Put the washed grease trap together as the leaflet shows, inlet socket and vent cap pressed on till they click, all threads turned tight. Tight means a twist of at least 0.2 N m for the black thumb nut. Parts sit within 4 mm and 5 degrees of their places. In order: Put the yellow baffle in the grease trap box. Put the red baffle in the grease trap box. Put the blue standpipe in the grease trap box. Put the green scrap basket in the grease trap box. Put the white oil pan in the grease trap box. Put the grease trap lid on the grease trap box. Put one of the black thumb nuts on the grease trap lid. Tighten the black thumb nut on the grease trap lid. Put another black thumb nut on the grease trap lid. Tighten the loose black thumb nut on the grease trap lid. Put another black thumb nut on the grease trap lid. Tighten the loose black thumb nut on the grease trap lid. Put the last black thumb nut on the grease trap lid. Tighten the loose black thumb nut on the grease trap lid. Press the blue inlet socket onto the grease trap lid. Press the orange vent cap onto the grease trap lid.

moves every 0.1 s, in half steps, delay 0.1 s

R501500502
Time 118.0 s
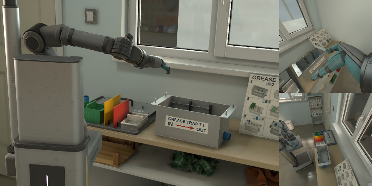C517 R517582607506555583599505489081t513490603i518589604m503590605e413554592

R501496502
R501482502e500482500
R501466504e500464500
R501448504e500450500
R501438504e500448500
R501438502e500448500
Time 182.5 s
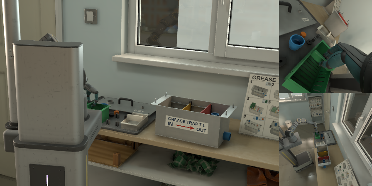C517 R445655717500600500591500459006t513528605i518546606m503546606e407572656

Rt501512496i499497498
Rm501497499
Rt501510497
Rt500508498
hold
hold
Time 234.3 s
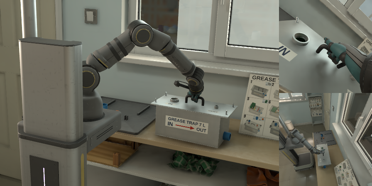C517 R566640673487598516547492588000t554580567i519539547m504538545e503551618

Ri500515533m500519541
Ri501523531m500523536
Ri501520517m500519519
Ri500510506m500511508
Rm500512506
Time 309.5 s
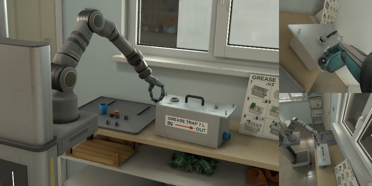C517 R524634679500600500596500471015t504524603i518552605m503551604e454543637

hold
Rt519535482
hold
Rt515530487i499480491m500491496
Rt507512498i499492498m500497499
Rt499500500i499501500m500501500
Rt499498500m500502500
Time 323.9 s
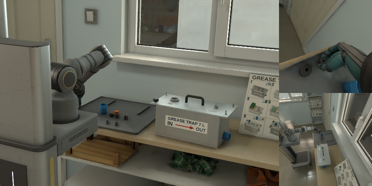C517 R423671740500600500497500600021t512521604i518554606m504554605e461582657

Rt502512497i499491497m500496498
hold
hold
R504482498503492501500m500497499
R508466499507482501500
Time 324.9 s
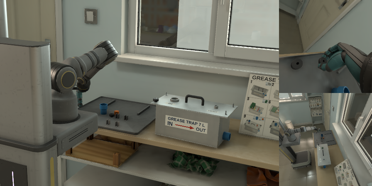C517 R427662740498600508472492596020t513521604i517553605m503553605e467577652

R550464500522462499500t502516496i500488496e563532454
R568464501526478500500t502517495e562524447
R581466500529498501500i499488496e547500452
R577474497523514503500m501495498e546512450
R565482498516522506500e548542449
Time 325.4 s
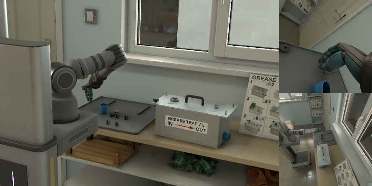C517 R441654741497597525456476587019t513521604i518553605m503553605e478578642

R557486502511526506500
R563484506509534505500
R570484505505540507500
R578484504501546508500
R580484505499546509500
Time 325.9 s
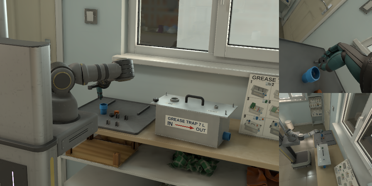C517 R455650741499594533480468592019t513521604i518553605m504553605e487590632

R581484507494544507500
R584484508487542506500
R593486508477534503500
R602486510470522502500
R604488510468504501500e482478534
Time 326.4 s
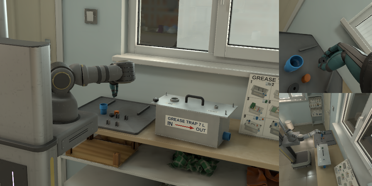C517 R474647742504597523511476597019t513521604i518553605m504553605e488592629

R599488512470488500500e479506533
R579498507475480502500
R560506507482480503500
R543518503488484503500
R532526504492488501500
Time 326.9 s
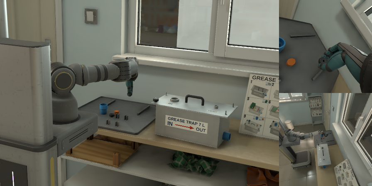C517 R493647743501600503503497600019t513521604i518553605m504553605e483592637

R520522500
R509512501497498499500
hold
hold
hold
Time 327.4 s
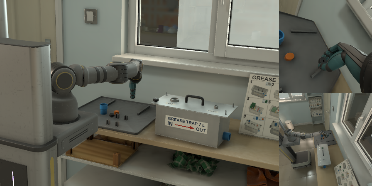C517 R496650743500600500499500600019t513521604i518553605m504553605e481595641

B501498500
B502490500
B505478500
B508466500
B512456501
B514447501
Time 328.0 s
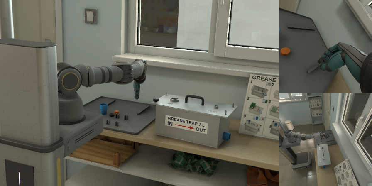C517 R504650741501600500499500600019t513521604i518553605m504553605e489595639

B515440501
B516436500
B516435500
B516436501
B515440501
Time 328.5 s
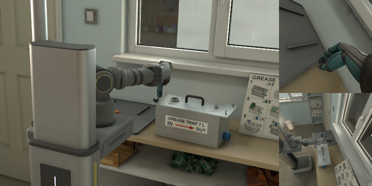C517 R535650736500600500499500600019t513521604i518553605m504553605e520595634

B513447500
B511455500
B509466500
B506477500
hold
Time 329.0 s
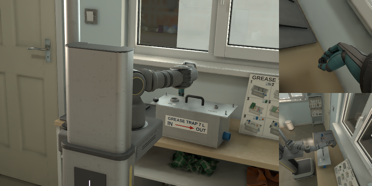C517 R562650731500600500499500600019t513521604i518553605m504553605e546595629

hold
hold
hold
Ri499487495m500496498
hold
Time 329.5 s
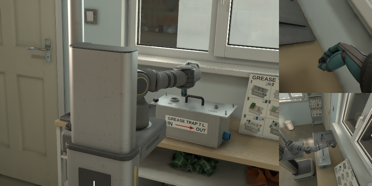C517 R564650731500600500499500600019t513521604i518553605m504553605e549595629

hold
R504484494504508498500
R508470488506518498500
R515462479508528494500
R519464472510536493500
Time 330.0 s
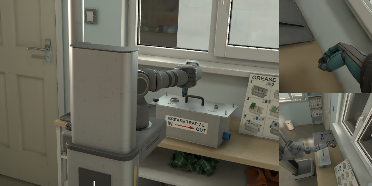C517 R565648730501600502503498600020t513521604i517553605m503553605e550593627

R523468466513540495500
R524472464516542496500e522450449
R525474461516542496500e517456454
R526474459517540493500e514460455
R535472448518534486500e514460446
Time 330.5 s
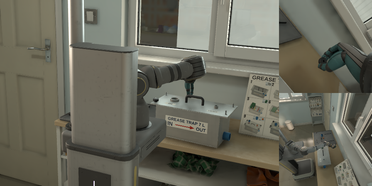C517 R570641723508599511532487594020t513521604i517553605m503553605e556582616

R542468436520524481500e519468431
R554464423515504474500
R563462412507486471500
R569460408495474474500
R570462405483468481500
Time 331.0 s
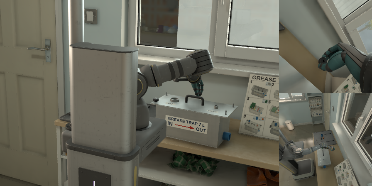C517 R580634709525594521540470587020t513521604i517553605m503553605e559573600

R567464413476470490500e465412454
R563464423476474499500e475442461
R565462429477478508500
R568462425476480519500
R570466418475478528500
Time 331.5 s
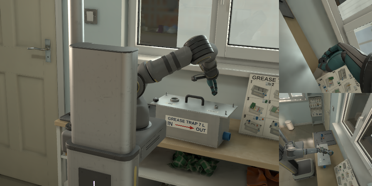C517 R595626689528595512519482597020t513521604i517553605m503553605e555561587

R566470420479478533500
R558480427485478530500
R549490440490482524500
R537504454494486518500
R525516468497492512500
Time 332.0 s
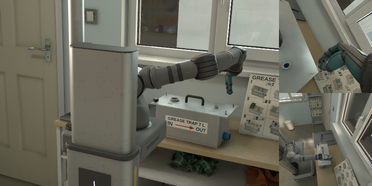C517 R608620672506600502505498600020t513521604i517553605m503553605e560574582

R517522480497494508500
R509516490
Rt501517495i500487495m500497499
hold
R502500499
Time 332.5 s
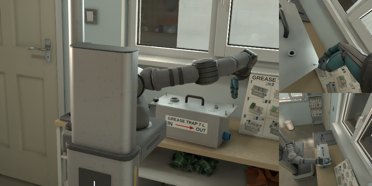C517 R611623667500600500500500600020t513521604i517553605m503553605e561578583

hold
hold
hold
R497512499
R497522499e501514493
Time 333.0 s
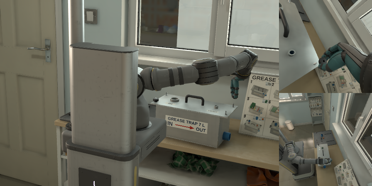C517 R611623667500600500500500600019t512521604i517553605m503554605e561578583

R497528499e504520494
R500524500e503516497
R500518500
R500514500
R498510501
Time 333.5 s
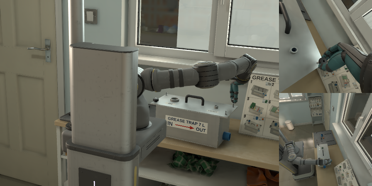C517 R611629666500600500500500600019t511521604i517553605m503554605e562581582

hold
hold
R500504500
hold
Rt504517495
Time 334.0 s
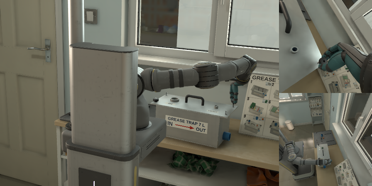C517 R611629666501600500500500600019t511521604i517552605m503554605e562581582

hold
hold
hold
hold
R499504503
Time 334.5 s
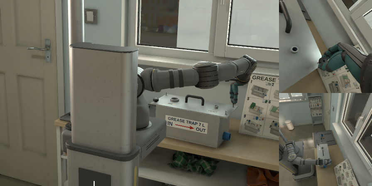C517 R611629666501600500500500600019t512521604i517553605m503553605e562581582

R498504505
R497504508
R497504508
hold
hold
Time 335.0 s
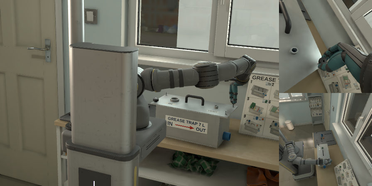C517 R611630667500600500500500600020t513521604i517552605m503553605e562581582

R498500501
R497500499
R497500497
R498498496
R498498496
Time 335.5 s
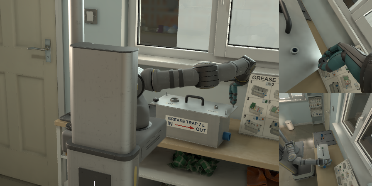C517 R610630667501600500500500600019t512521604i517552605m503553605e562581582

R500498496
R502498495
hold
R505500496
R506500498
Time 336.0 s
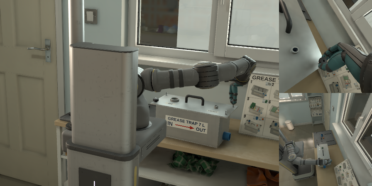C517 R611630666500600500500500600019t512522604i518554605m503554605e562581581

R504500500
R504500500
R503500503
R502498504
R500498504
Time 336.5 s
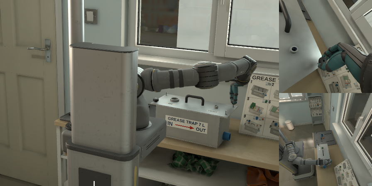C517 R611630667500600500500500600019t513522604i518554605m503554605e562582582

Rt500510498i500489497m500498500
R497500503
R496500502
R497500499
R498500496
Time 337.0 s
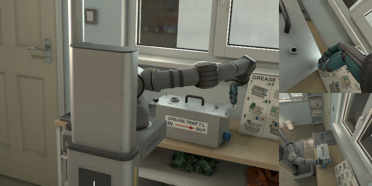C517 R611630667500600500500500600020t512520604i518552605m503554605e562581583

Rt502513497
hold
hold
R500500500
R500502500
hold
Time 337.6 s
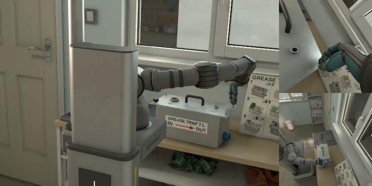C517 R611630667500600500500500600020t512521604i519553605m503554605e562581582

R500504500
hold
Rt503512497
hold
hold
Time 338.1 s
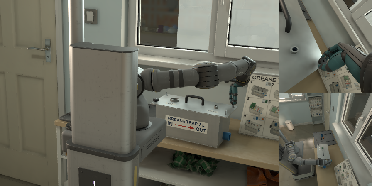C517 R611631667500600500500500600020t512521604i519553605m503554605e562582582

R502504499
R504510498
R503514497499500503500
R503514497t502513497i498488496m501497499
R503510497t502515496i498487495
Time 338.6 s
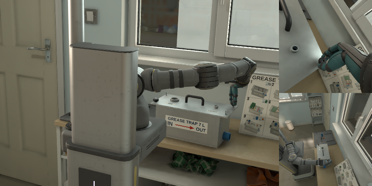C517 R611632667500600500500500600020t513521604i519553605m503554605e562582582

Rt502516496i499486495m501496499
hold
Rm500496498
R503502497
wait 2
R503502497499540498500t501508498i499492497m500498499
R503502497497578499500t500499500i500499500m500500501e483436466
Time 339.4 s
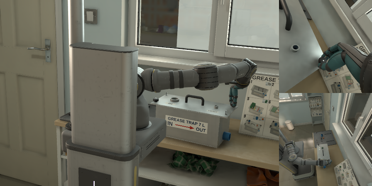C517 R611633667499600500500500600019t514522604i519554605m504554605e562583583

R503502497499606498500i500501500m500501500
R501504497500610500500i500499500
R499502498500612500500t500501500
R499500498500612500500e445392584
R501496497499614498500m500499500
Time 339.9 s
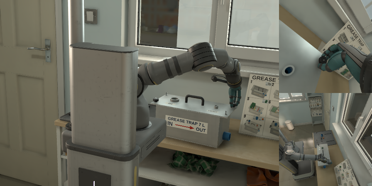C517 R611634666499600499565502576023t513520604i519556606m504556605e556562583

R501496497501614497500i499497499m500498500
R504494498500614496500e476488586
R502496499498614496500i499496499m500498500
R502496499497614499500i499496499
R498498501497606499500
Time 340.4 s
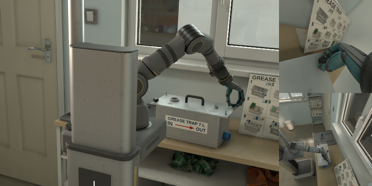C517 R612634666499600500600501499022t513520605i519555605m504554605e548553603

R499498503499574498500
R498498501499538498500t502504500m500501500
Rt503504499
Rt503505499i500497500
hold
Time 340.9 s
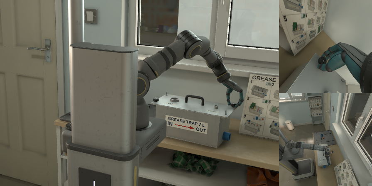C517 R612633666500600500587500451023t513519605i519554605m504554606e548559614

Rt502505499
R500500500
Rt501502499i499500499m500503500
Rt501500499i499503499m500505500
Rt501499499
R500496500t501499499i500503499
R498496501500494500500t500499500i501502500
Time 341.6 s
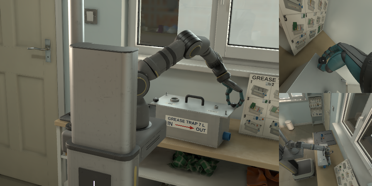C517 R611634666500600500587500451027t514519604i518557605m504559606e548560614

R499496503500462500500t500498501e501480467
R498498501500424500500t499499501i500503501m500501500
R500498500501398502500
R499498498501390502500t499501500i499501500e502464417
R500498500501388502500t499501500
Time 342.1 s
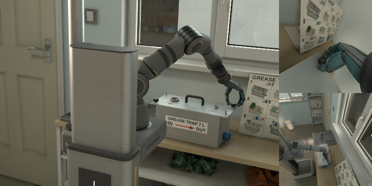C517 R611633666499600499600501494030t514517604i519561606m504560606e548554606

R498500501501388502500
R498500501503386501500e534536407
R500500500503388501500
R504496498504388498500
R504496500504388498500
